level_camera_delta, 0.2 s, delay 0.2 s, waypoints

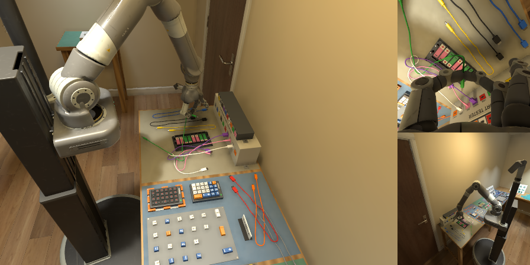R 8 774 976, 2 100 2, 56 -3 82, 0, tips 0 -12 158, 30 105 171, 0 8 161, -30 112 168. Base. Camera 1716, 4 68 73, 100 -7 0

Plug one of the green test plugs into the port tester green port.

R550530510500426500500t500517489i500498501m500473481r500499501 B500500500
